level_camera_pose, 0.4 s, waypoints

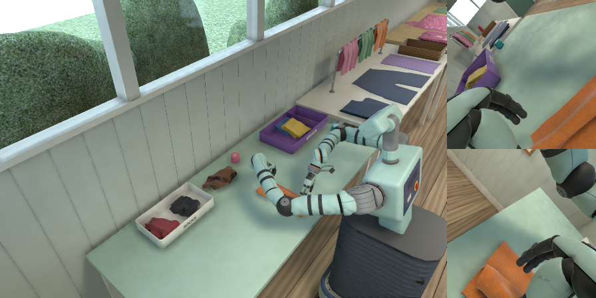R 371 1198 1215, -4 100 -4, -67 -5 -74, 50, tips 13 9 105, 18 71 106, 3 72 106. L 197 1199 1351, 3 100 4, -64 5 -77, 51, tips 13 -7 105, 18 -69 106, 4 -71 105. Base. Camera 1267, -3 59 80, 100 5 0
R593799554496600496433495426050t500500500i500500500m500500500 L549800588503600504436505423051t500500500i500500500m500500500 B500500500

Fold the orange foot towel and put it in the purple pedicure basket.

R593796554497600496433495426049i500499500m500498500 L549797588503600504436505423047t500497500i500499500m500501500
